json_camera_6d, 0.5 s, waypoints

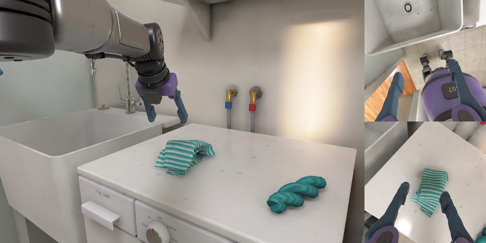R -38 -15 640, 18 66 73, 96 5 -28, 70. L -563 -147 729, 2 97 24, 81 13 -58, 100. Camera 273, -2 -97 -24
{"right": {"position": [-0.038, -0.015, 0.640], "rotation": [0.217, -0.751, 0.623, 0.959, 0.046, -0.278], "gripper": 0.070}, "left": {"position": [-0.563, -0.147, 0.729], "rotation": [0.589, -0.209, 0.781, 0.808, 0.126, -0.576], "gripper": 0.100}}

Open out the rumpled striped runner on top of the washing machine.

{"right": {"position": [-0.023, 0.032, 0.666], "rotation": [0.162, -0.752, 0.639, 0.977, 0.031, -0.211], "gripper": 0.050}, "left": {"position": [-0.563, -0.147, 0.729], "rotation": [0.589, -0.208, 0.781, 0.808, 0.125, -0.576], "gripper": 0.100}}
